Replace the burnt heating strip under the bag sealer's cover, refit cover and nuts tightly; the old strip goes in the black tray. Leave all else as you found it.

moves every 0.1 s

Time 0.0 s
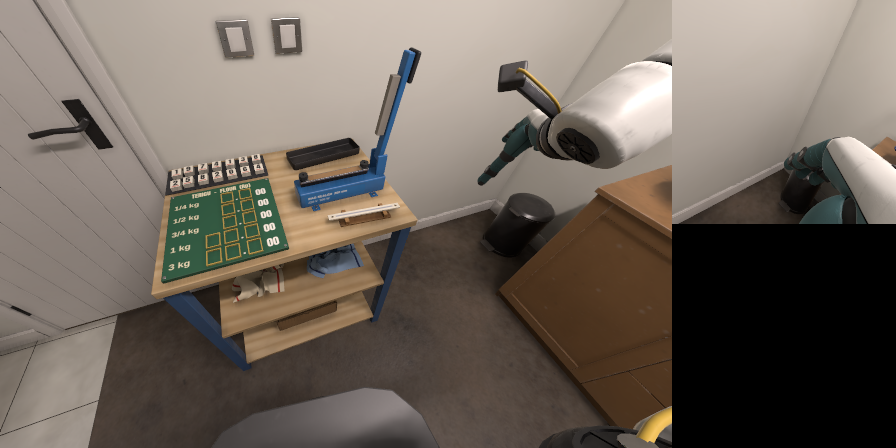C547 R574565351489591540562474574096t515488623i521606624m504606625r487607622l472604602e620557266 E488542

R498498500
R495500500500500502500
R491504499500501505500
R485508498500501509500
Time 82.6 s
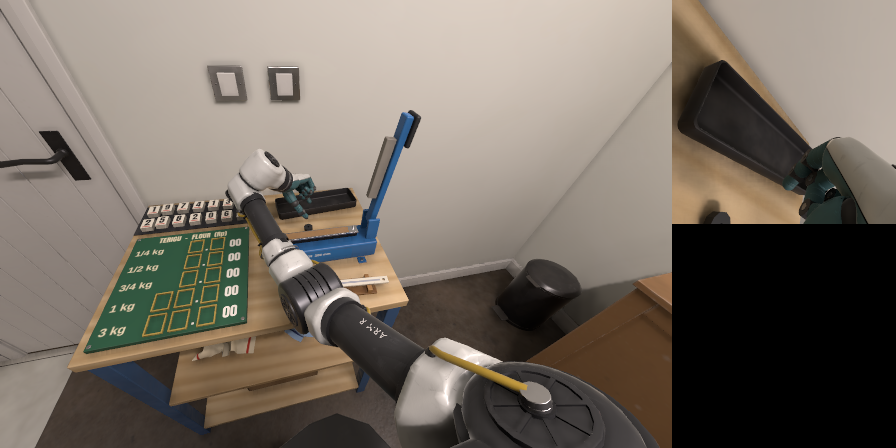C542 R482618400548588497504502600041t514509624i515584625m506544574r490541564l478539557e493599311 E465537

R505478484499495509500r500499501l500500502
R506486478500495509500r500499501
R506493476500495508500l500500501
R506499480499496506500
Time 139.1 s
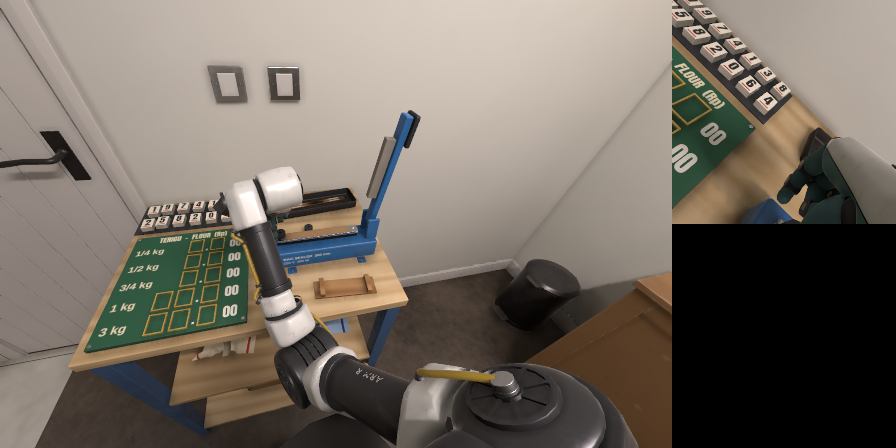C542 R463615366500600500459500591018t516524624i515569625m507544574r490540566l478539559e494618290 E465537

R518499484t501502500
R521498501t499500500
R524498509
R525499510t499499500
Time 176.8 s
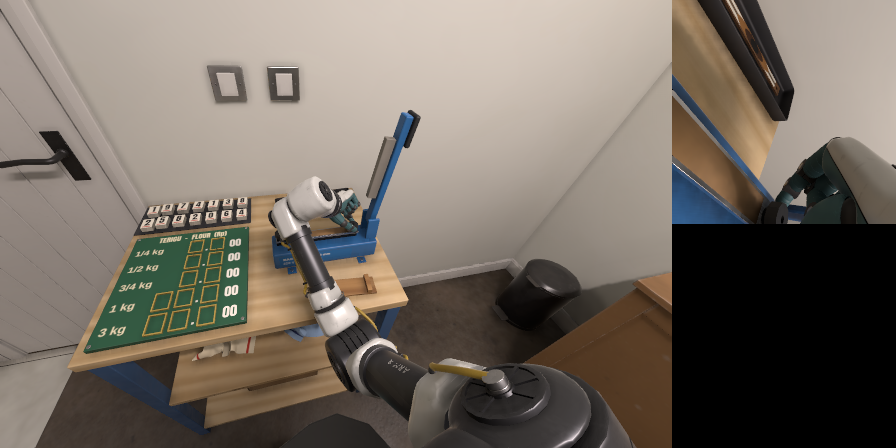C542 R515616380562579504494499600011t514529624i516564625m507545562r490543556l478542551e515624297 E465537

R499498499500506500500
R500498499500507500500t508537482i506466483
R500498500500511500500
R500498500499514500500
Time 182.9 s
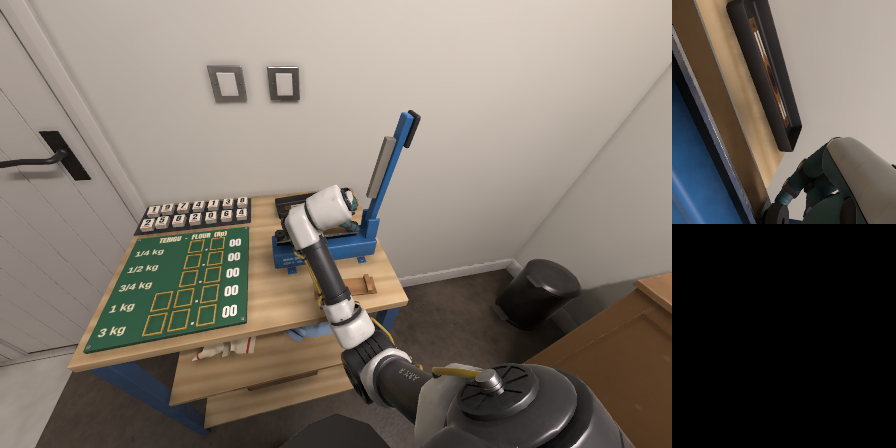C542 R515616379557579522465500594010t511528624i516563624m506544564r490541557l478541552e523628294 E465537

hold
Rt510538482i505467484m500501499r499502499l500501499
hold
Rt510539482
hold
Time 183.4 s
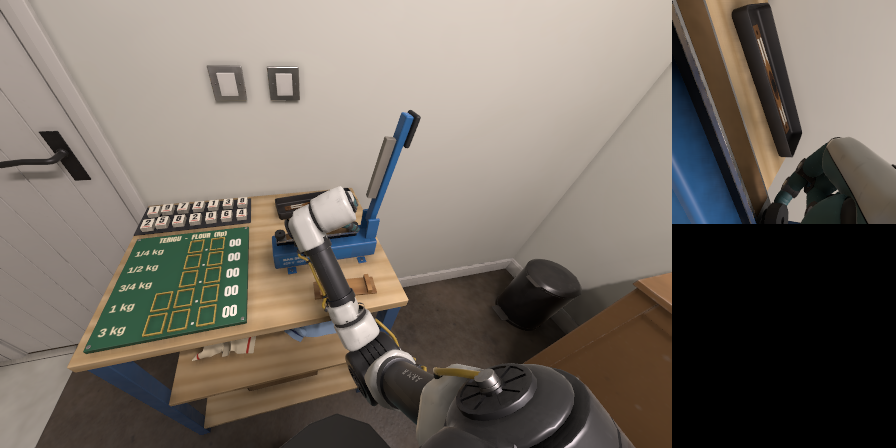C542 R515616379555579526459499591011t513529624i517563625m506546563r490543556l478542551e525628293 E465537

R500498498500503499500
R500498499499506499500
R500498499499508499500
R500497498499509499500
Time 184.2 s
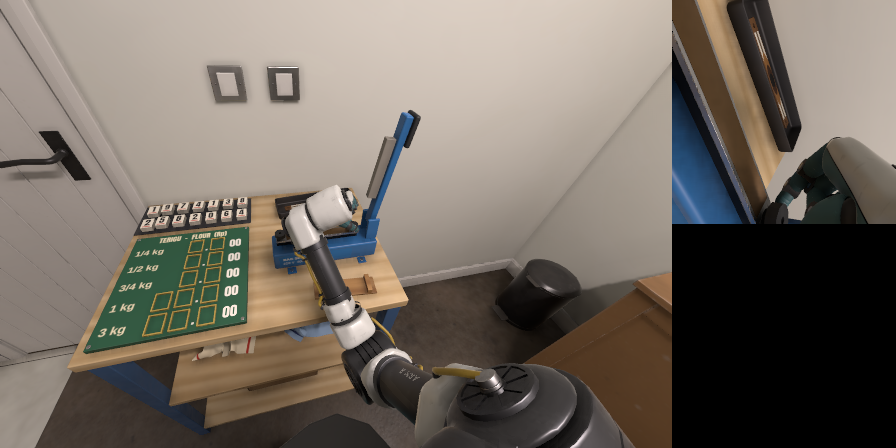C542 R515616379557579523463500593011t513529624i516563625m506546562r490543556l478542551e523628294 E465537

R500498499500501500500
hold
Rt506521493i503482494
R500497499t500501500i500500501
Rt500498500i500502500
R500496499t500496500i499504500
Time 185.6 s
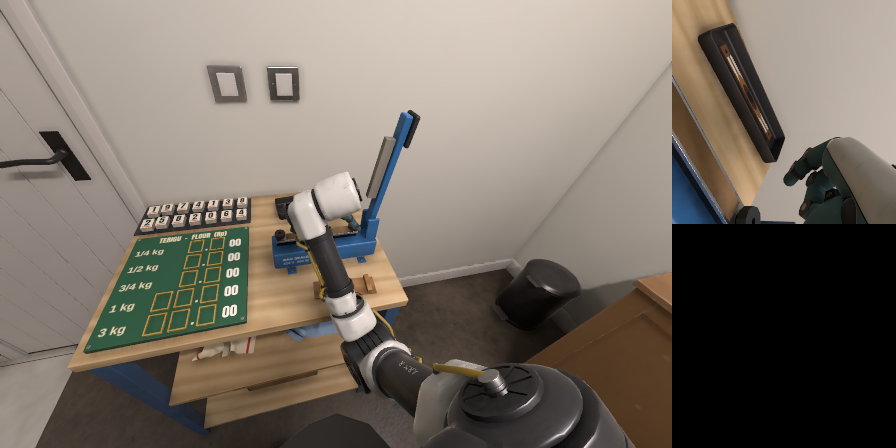C542 R512605376544585528462489592047t515504624i515589625m506543574r490540565l478540557e522626297 E465537

R483477480507497518500l500500501
R482478479507497518500l500500501
R481479479506497518500l501500501
R480480479506496518500
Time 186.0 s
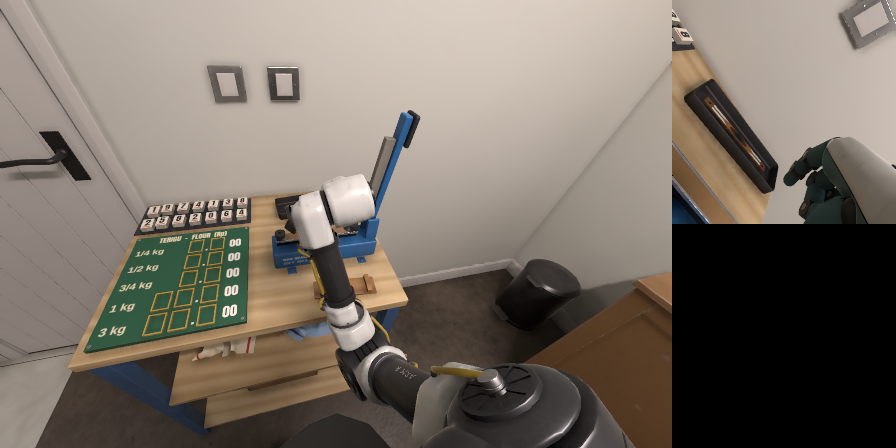C542 R504597369521590537463472589047t515504624i515589625m506543574r490540566l478540559e519627294 E465537

R480481479506497518500
R480482479507497519500l500499501
R482483480506497518500
R483486481506497516500
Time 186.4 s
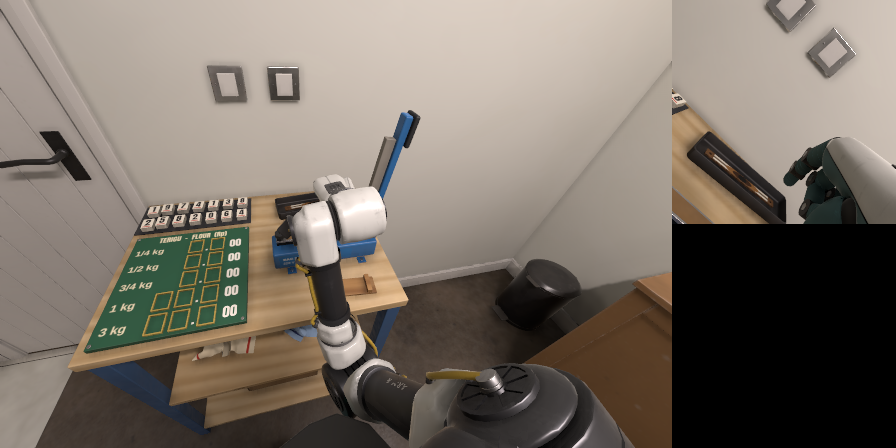C542 R496591362497589545468456584047t515504624i515589625m506543574r490540566l479539560e513629288 E465537

R486488485504498512500
R490492489503499509500
R494494493502499505500
R497497496
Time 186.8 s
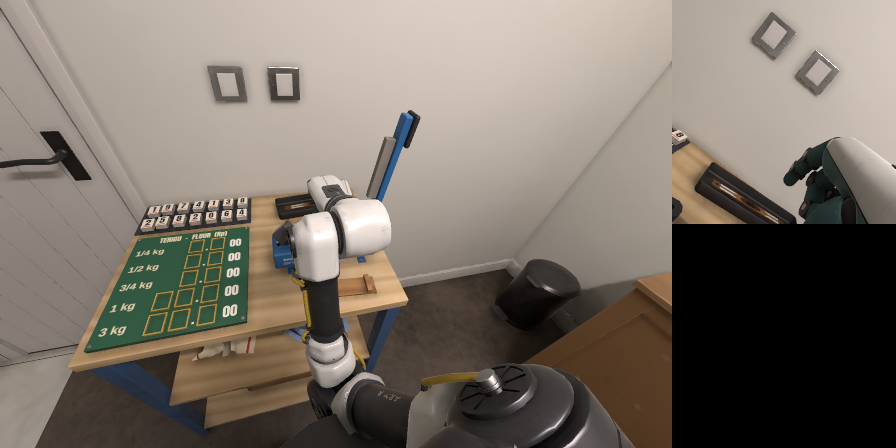C542 R491587358484586549473448581047t515504624i515589625m506543574r490540566l478539560e508629282 E465537

hold
hold
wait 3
R499499498
hold
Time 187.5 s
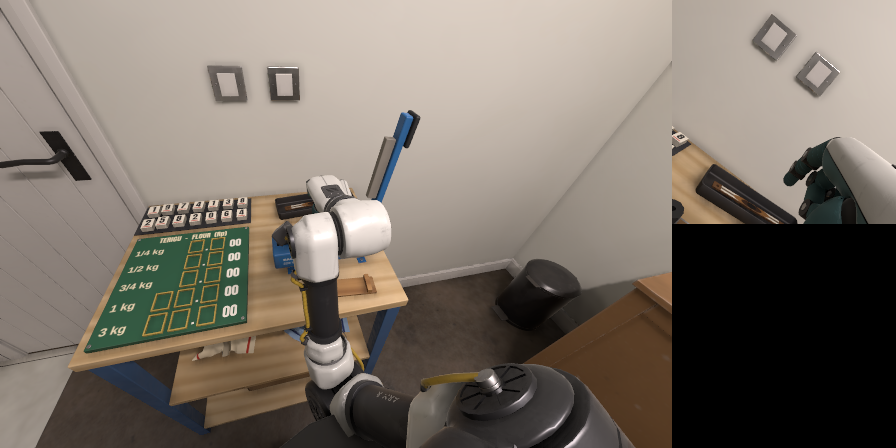C542 R491587358484585549473448581047t515504624i515589625m506543574r490540566l478539560e507629281 E465537

hold
R499498498
hold
hold
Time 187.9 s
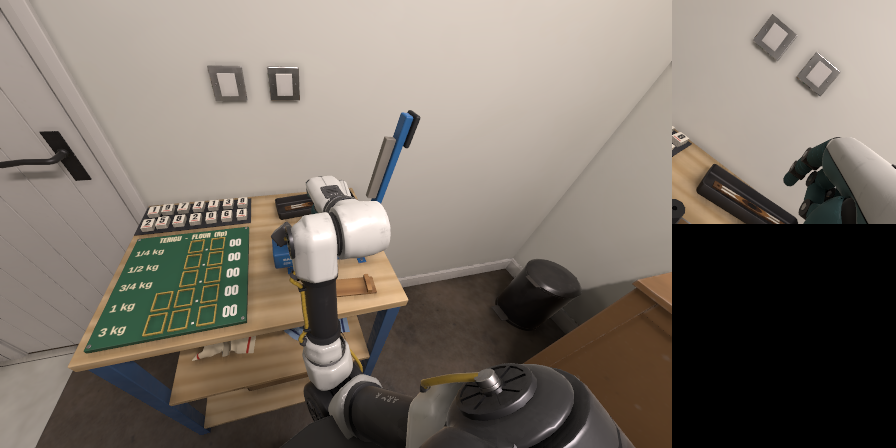C542 R491587358484585549473448581047t515504624i515589625m506543574r490540566l478539560e506629281 E465537

hold
hold
hold
hold
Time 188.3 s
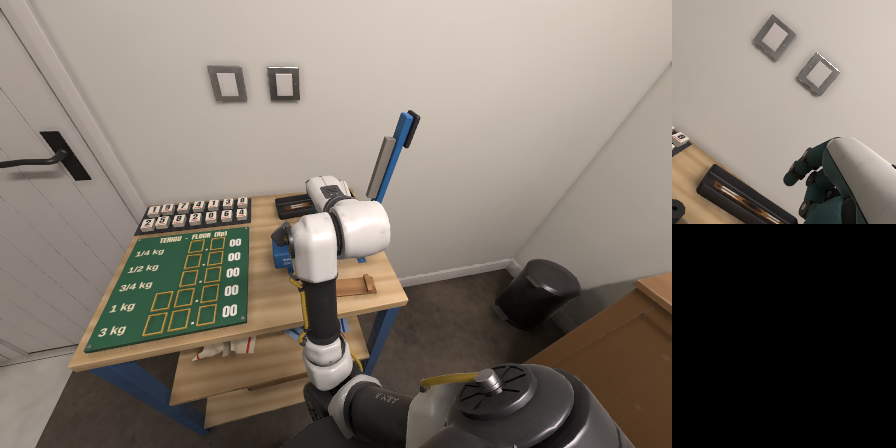C542 R491587358484585549473448581047t515504624i515589625m506543574r490540566l478539560e506629281 E465537

hold
hold
hold
hold
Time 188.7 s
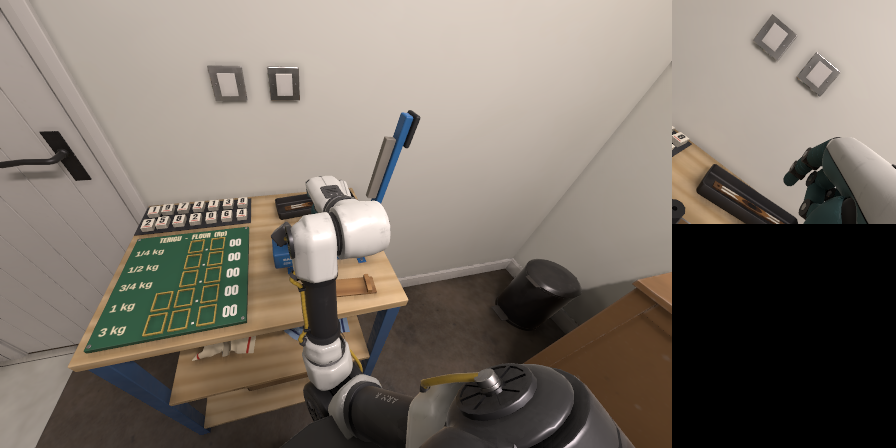C542 R491587358484585549473448581047t515504624i515589625m506543574r490540566l478539560e506629281 E465537

done
